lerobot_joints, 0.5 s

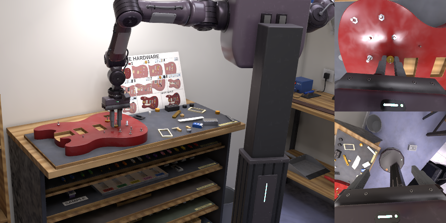R joints 157 53 -121 140 -77 44 -157, 305 -190 438, 0 1 -100, -51 -86 0, 110. L joints 69 104 -117 102 -43 -4 103, 210 542 74, 0 0 -100, -31 95 0, 19. Torso joints 916. Base. Camera -1466 696 714, 92 -21 -32, -20 -98 5
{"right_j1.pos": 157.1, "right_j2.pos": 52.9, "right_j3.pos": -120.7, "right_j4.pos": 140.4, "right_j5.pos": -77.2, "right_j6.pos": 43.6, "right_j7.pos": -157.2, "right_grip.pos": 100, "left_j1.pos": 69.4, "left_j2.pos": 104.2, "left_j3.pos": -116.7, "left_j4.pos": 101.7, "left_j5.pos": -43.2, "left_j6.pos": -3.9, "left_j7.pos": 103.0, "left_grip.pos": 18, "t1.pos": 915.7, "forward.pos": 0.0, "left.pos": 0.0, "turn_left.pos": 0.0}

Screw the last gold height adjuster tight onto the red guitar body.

{"right_j1.pos": 157.1, "right_j2.pos": 53.0, "right_j3.pos": -120.8, "right_j4.pos": 140.4, "right_j5.pos": -77.3, "right_j6.pos": 43.5, "right_j7.pos": -157.3, "right_grip.pos": 100, "left_j1.pos": 63.2, "left_j2.pos": 103.5, "left_j3.pos": -112.1, "left_j4.pos": 101.8, "left_j5.pos": -41.4, "left_j6.pos": -2.7, "left_j7.pos": 42.0, "left_grip.pos": 0, "t1.pos": 915.8, "forward.pos": 0.1, "left.pos": 0.0, "turn_left.pos": 0.0}
